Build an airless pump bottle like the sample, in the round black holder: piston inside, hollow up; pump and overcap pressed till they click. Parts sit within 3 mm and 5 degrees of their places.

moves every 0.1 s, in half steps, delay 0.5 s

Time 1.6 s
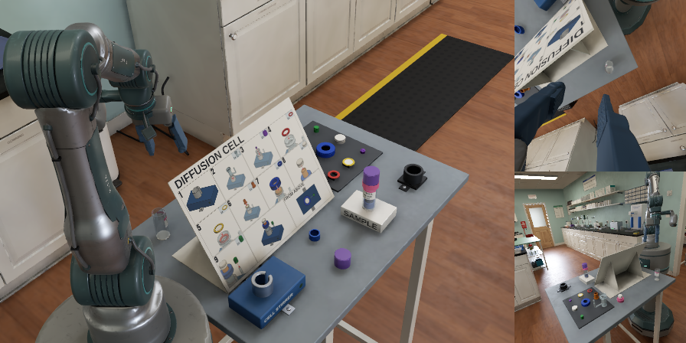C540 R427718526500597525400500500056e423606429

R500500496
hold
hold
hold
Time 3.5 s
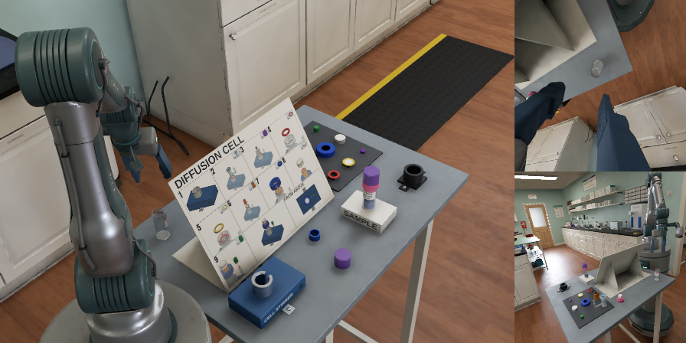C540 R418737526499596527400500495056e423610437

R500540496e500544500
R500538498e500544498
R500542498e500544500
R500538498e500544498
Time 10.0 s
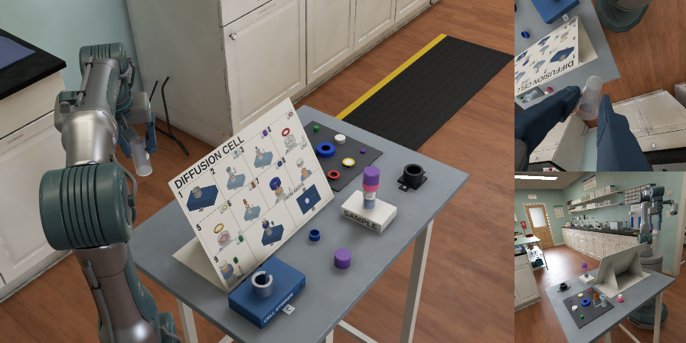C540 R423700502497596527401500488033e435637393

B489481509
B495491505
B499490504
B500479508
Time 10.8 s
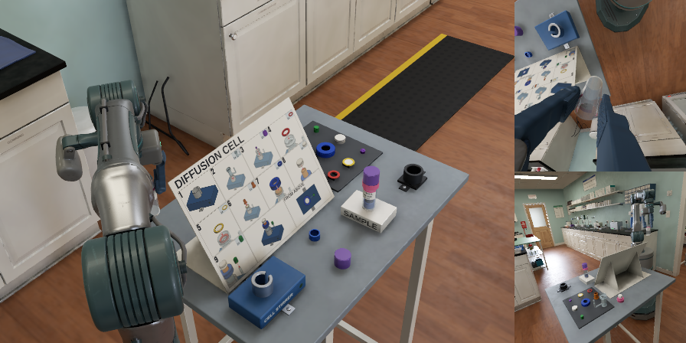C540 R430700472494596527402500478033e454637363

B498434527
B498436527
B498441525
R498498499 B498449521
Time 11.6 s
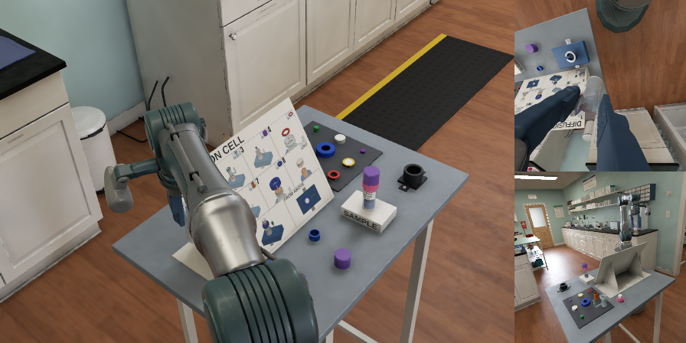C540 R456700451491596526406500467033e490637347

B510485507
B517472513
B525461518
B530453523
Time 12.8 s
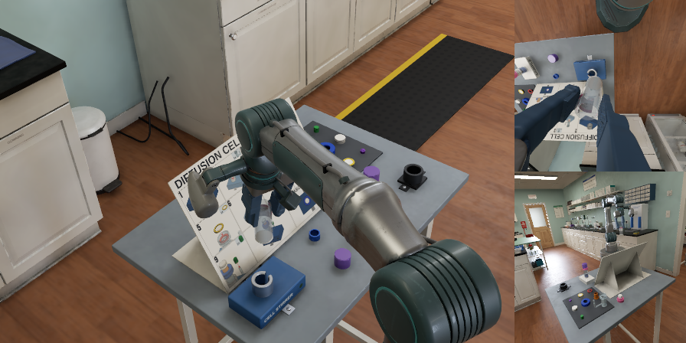C540 R489700451488596524411500454033e537637350

B508493504
B516487508
B525479513
B532472517
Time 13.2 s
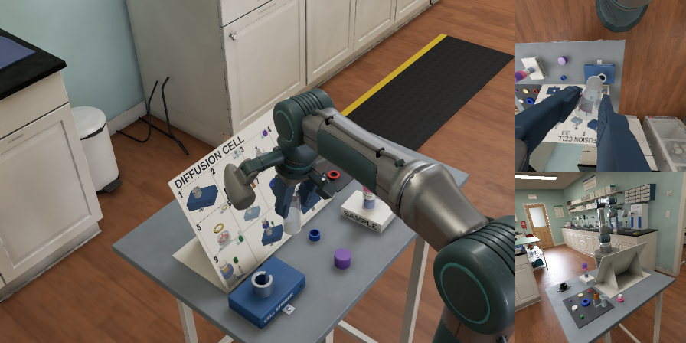C540 R501700455486596524414500450033e556637358

B539466521
B545462524
B550458526
B553456528
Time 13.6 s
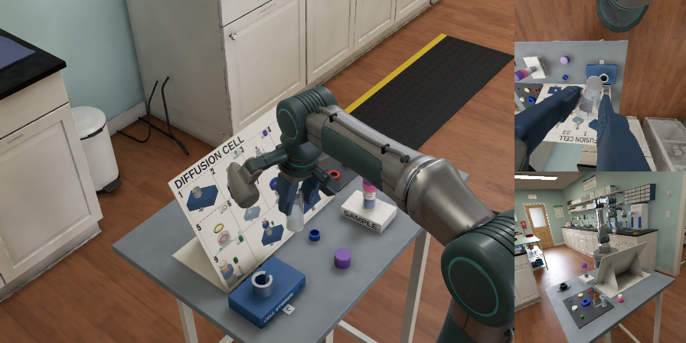C540 R503700458487596524414501448033e561637361

B554454529
B554455528
B552456527
B548459526
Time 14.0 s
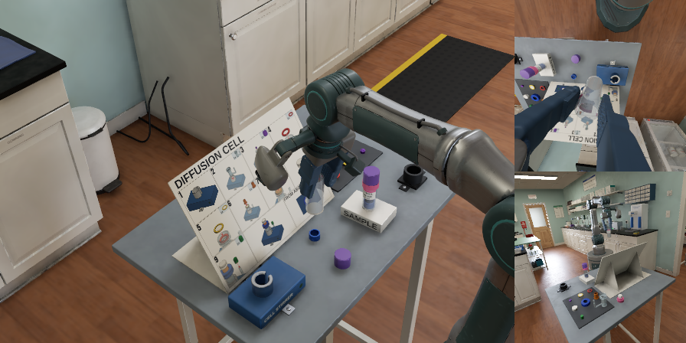C540 R514700469485596523418500443033e576637375

B543463523
B537468520
B531474516
B522480512
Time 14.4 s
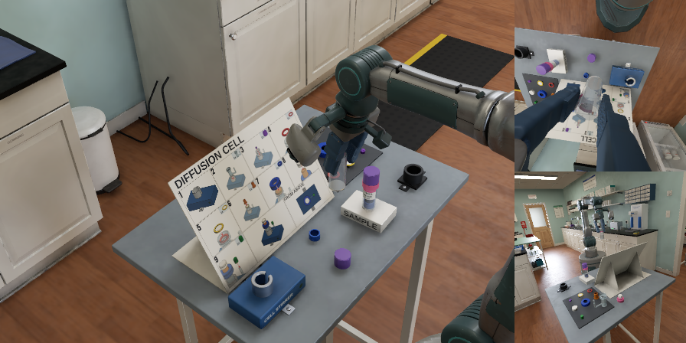C540 R527700486483596521423500437033e596637397

B514488507
hold
hold
hold
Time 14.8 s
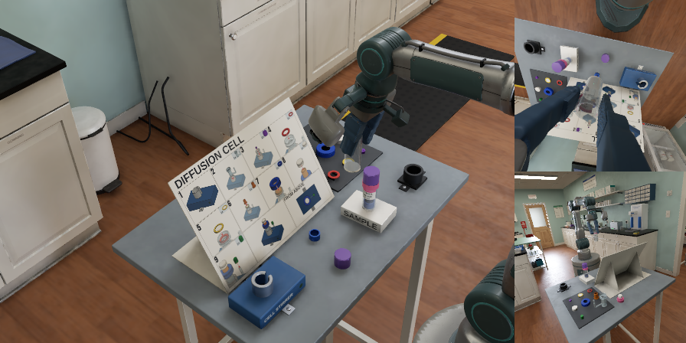C540 R536700499481596520427500432033e611637415

hold
hold
hold
hold
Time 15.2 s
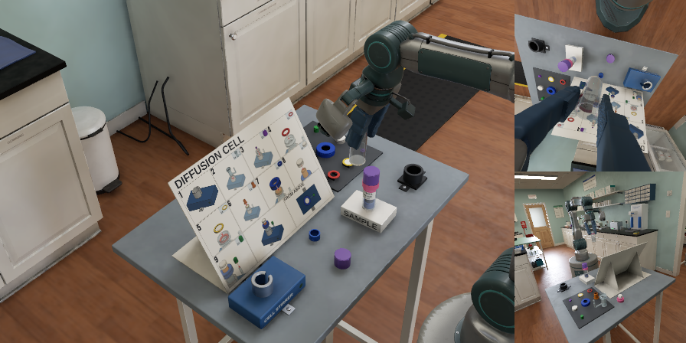C540 R538700503481596520428500431033e616637422

R510508507500502500500
R519520521500506500500
R535538542500512500500
R548550559500518500500
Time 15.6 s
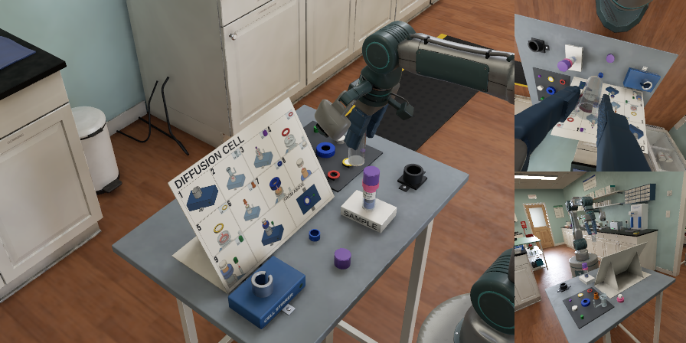C540 R538700503481596520428500431033e616637423

R558558571503520500500
R561558574503522500500
R561558572503522500500
R561560573501522498500
R560560573501522498500
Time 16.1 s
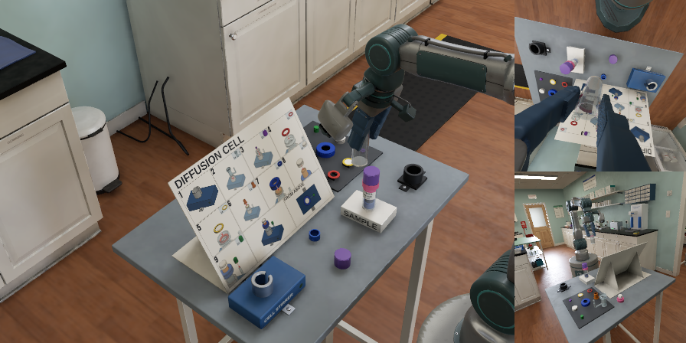C540 R541705508482596520425500434033e614636423

R559560576503522499500
R560560574503522499500
R562560573504522497500
R561560574503522497500
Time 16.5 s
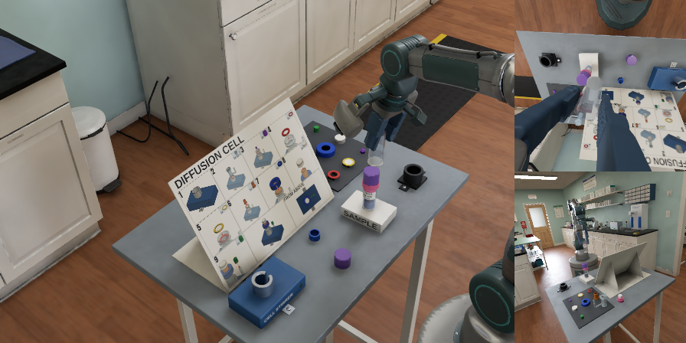C540 R553717523484596522416499445033e609636428

R560558575503522499500
R559558575503522499500
R560558574503522499500
R555562570502520499500
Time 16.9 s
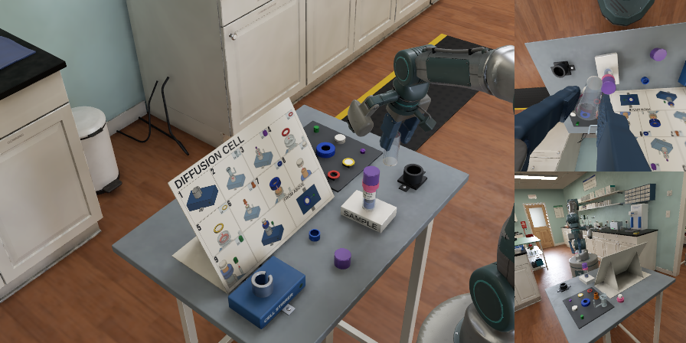C540 R565730538488596524409499459033e604636439

R550562564502518500500
R536550544502514500500
R522532524502508498500
R509514509
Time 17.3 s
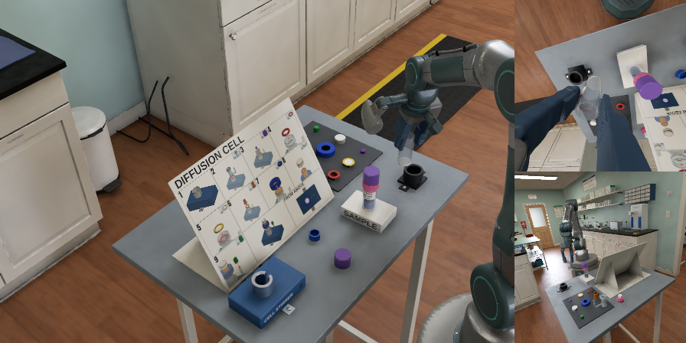C540 R577743554492596526404500473033e601638454

R504506503
hold
hold
hold
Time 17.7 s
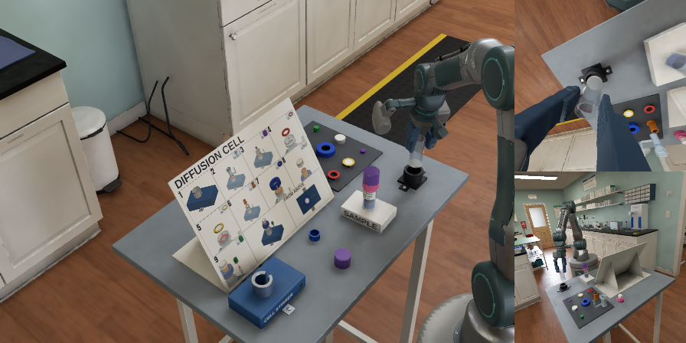C540 R587755567495596527401499485033e601643469

hold
hold
R495508503
R493516505
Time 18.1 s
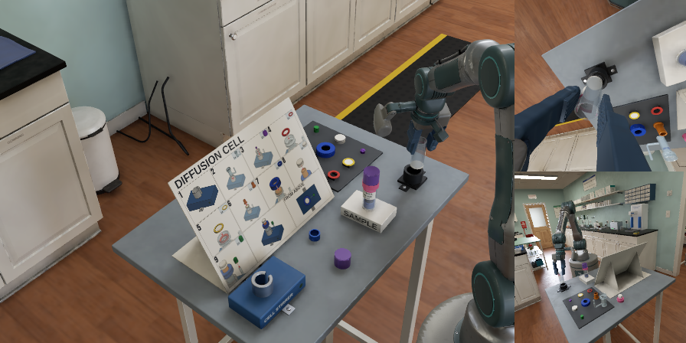C540 R588758568496596528401500486033e601644471

R493522505
R496520501
R498528498
R500534498
R500534498
R500528498
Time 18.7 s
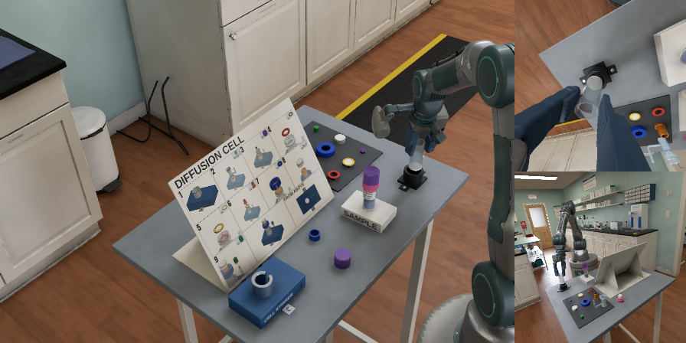C540 R587760569497596527401500486033e601645473

R500514498
hold
hold
R500498498
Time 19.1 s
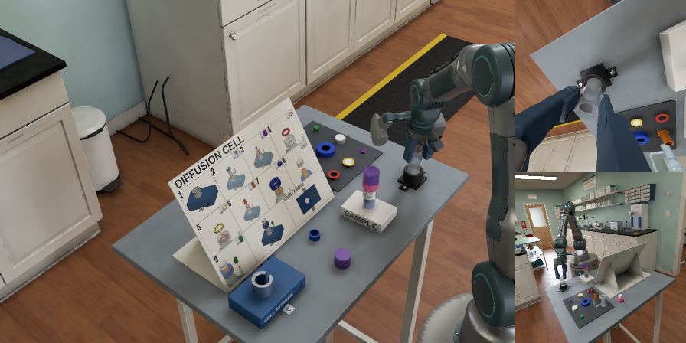C540 R587767570496596528401500486033e600646477

hold
hold
hold
R500498498
hold
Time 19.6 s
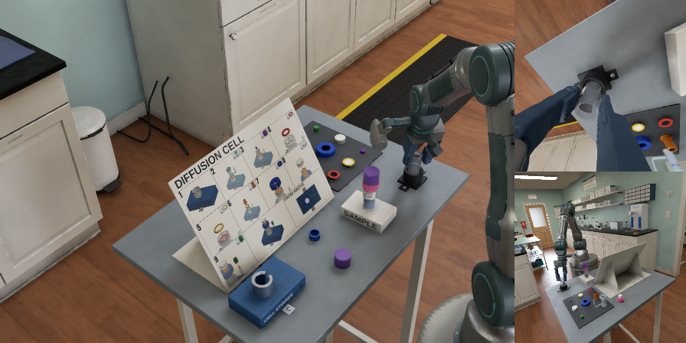C540 R587770570496596528401500486033e600647479

hold
R500498498500500500517
hold
hold
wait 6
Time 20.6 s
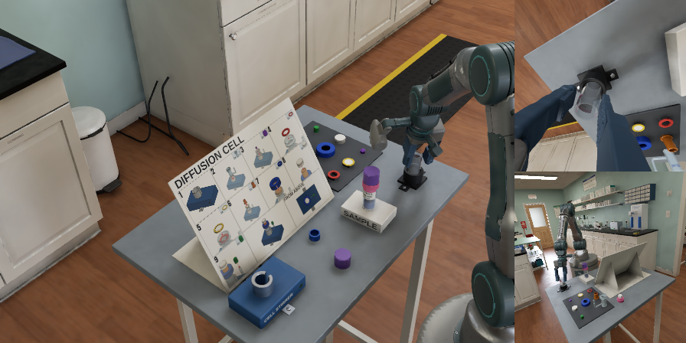C540 R587770570496596528401500486050e599647479

hold
R500496498
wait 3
R497482495
R489462492500498500500
R466442481500492500500
R442434469500486500500
R420446456502482500500
R406466451502480502500
R397484449500478502500
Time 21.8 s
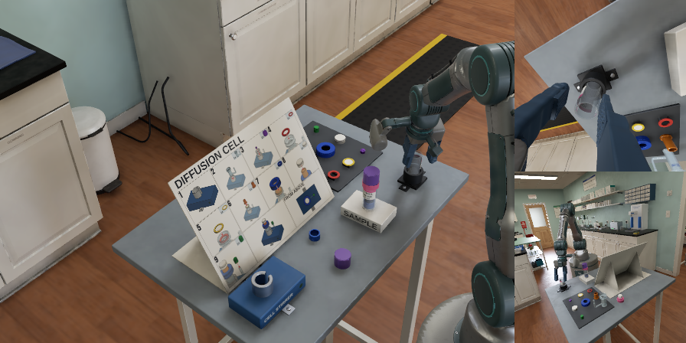C540 R587769570496596527401500486051e599647478

R393492452499476502500
R393500454499476502500
R394506453501476503500
R395512451501476503500
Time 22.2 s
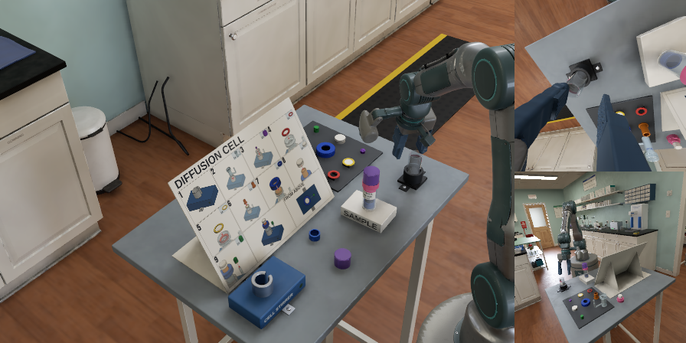C540 R576758564494596528402501478051e598643469

R399518443501476503500
R409524433499478502500
R420530422499478502500
R432538416501476503500
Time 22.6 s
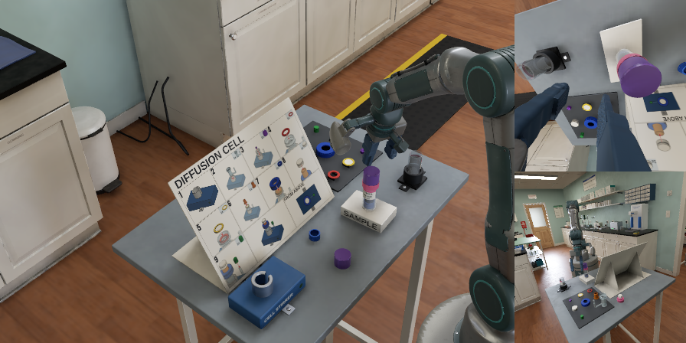C540 R554756555490596527407500463051e593642464

R443544409501476503500
R452550410500478503500
R460554416500482503500
R472546441499486502500
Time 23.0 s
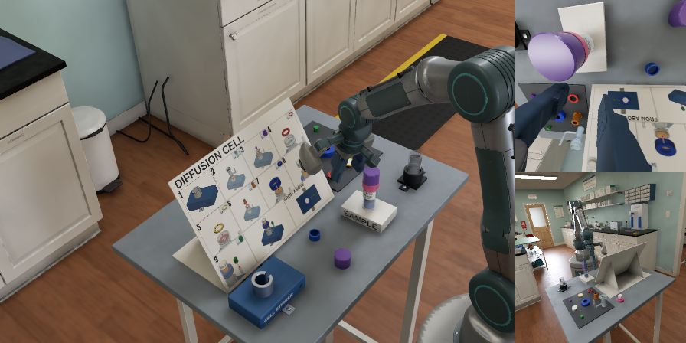C540 R533760543485596526414501448051e586642462

R483532465499492501500
R493518485499496501500
R497508492
R501500496
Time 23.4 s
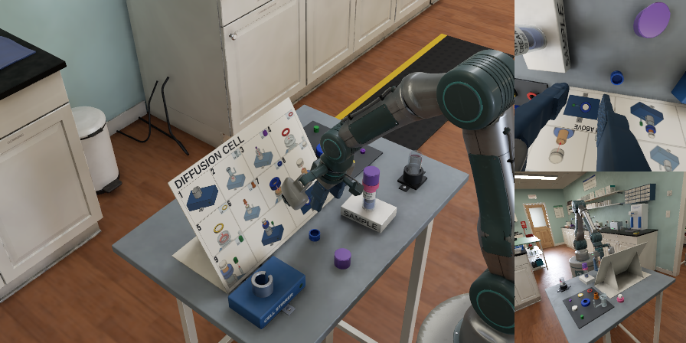C540 R520768526481595524424501435051e581643459

hold
hold
R501498499
hold
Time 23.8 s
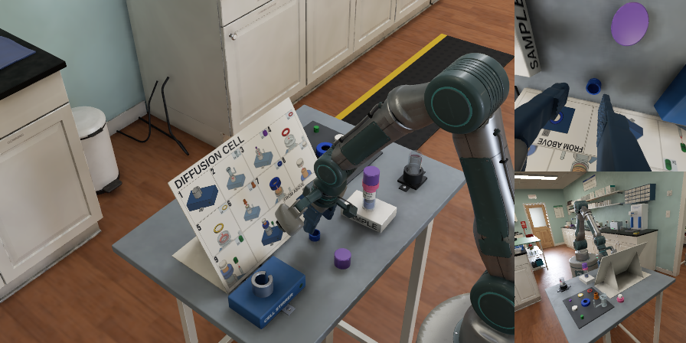C540 R516776518479595522428500430051e576644460

hold
hold
hold
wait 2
R504496499
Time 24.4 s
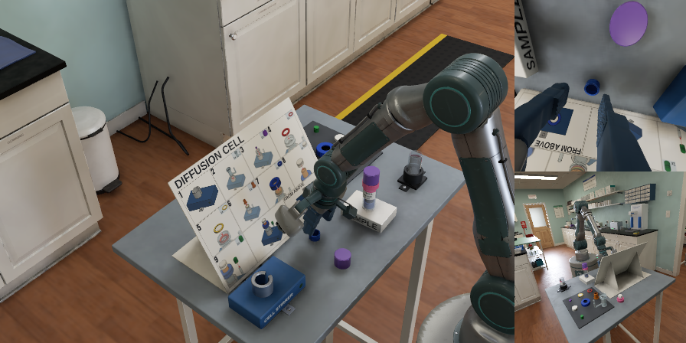C540 R515777517478595522428500430051e576644460

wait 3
R504514499
R506528500
R507538501
R507534501
R506520500
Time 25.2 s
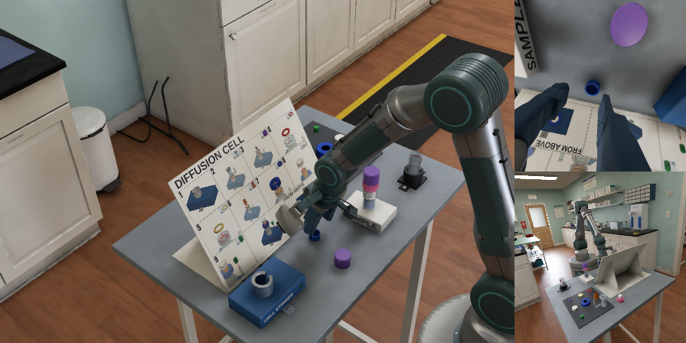C540 R516776517478595522428500430051e576644460

hold
hold
R501496499500500500460
R501498499500500500460
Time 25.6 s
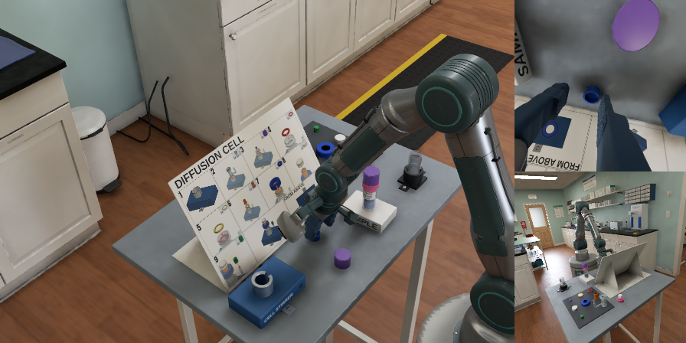C540 R516783518479595522429500430051e574646462

R501498499500500500460
R501496499501500501464
hold
R501496499500500500500
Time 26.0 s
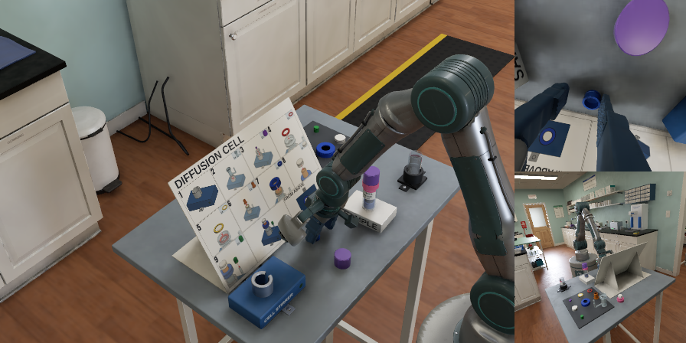C540 R517784518478595522428500430051e572647464

hold
hold
R503498497
hold
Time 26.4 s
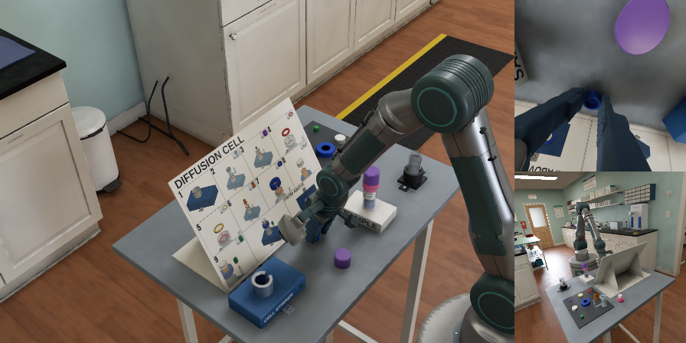C540 R517784518478595522429500430026e572647464

hold
hold
hold
R503482503
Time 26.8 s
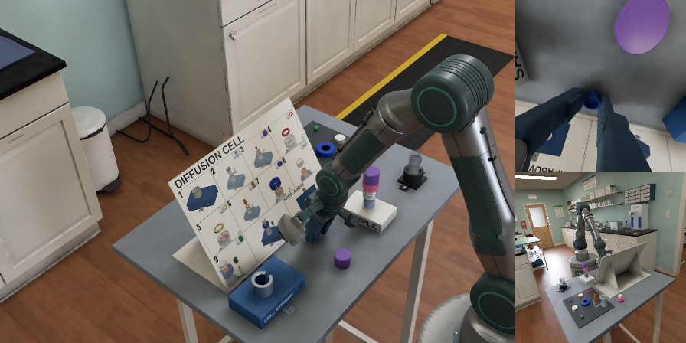C540 R517784518478595522429500430026e572647464

R506466511
R516444532500502500500
R527434555500506500500
R540430573500508500500
R550438578500510500500
R560446580501512499500
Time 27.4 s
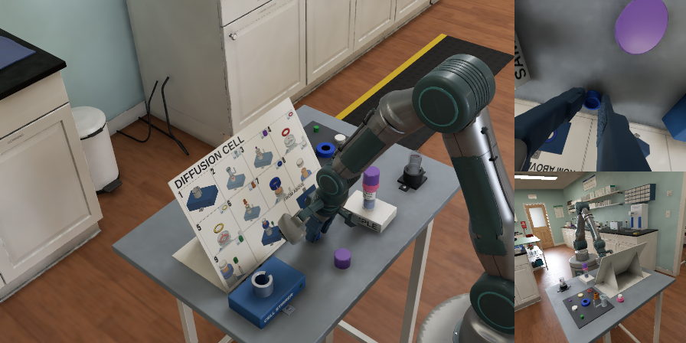C540 R517783518478595522428500430026e573647464

R568452577501514499500
R579458570501516498500
R589466562501518498500
R596472556503520500500
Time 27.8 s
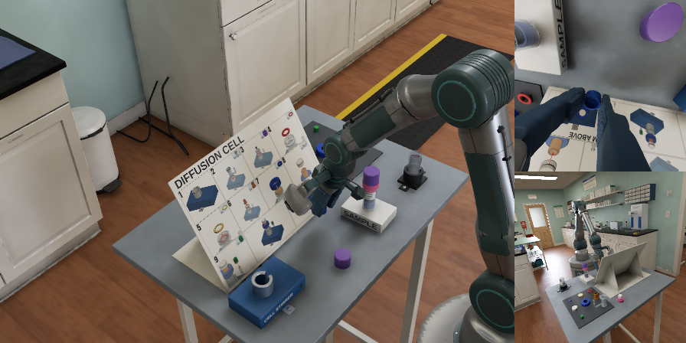C540 R523770530479595522426499433026e580644462

R600478552501522498500
R604484550501526498500
R605488547501528498500
R606492544501530498500
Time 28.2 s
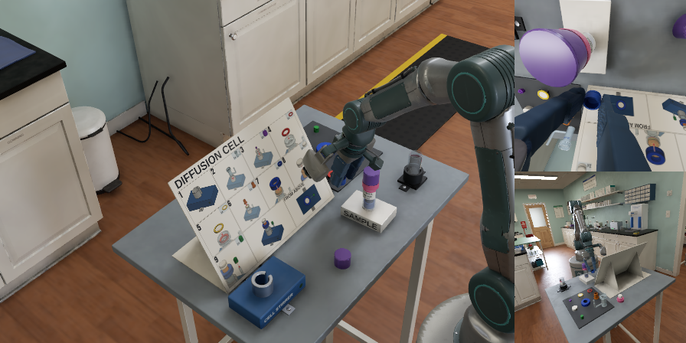C540 R538761546481595524420499441026e587643464

R605494544501532498500
R604496546501534498500
R597498543501534498500
R572500531501528498500
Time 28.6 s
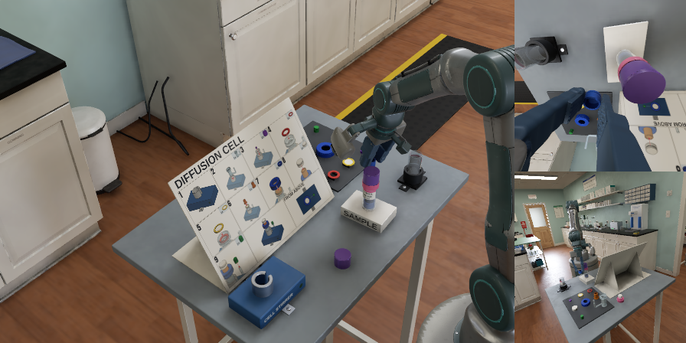C540 R558757557485595527411499454026e594642465

R543502520502518498500
R519500509502510498500
R510500503
R504500501500500498500
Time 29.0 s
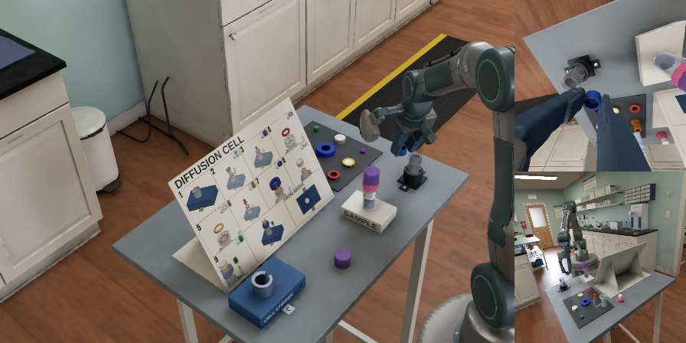C540 R579756566491595529403499475026e599642468

hold
R500498498
hold
hold
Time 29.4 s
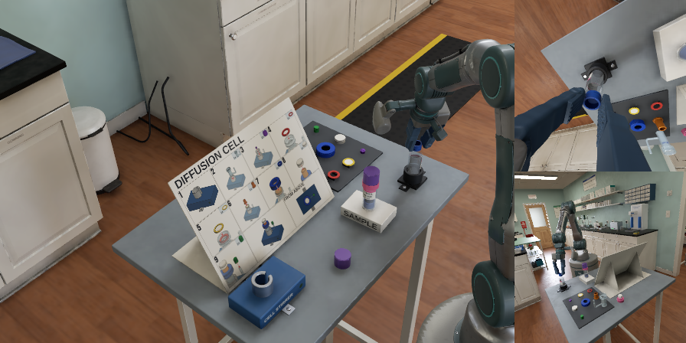C540 R587756570495595531401499487026e601643471

R500510498
R499522496
R499528496
R501522496
hold
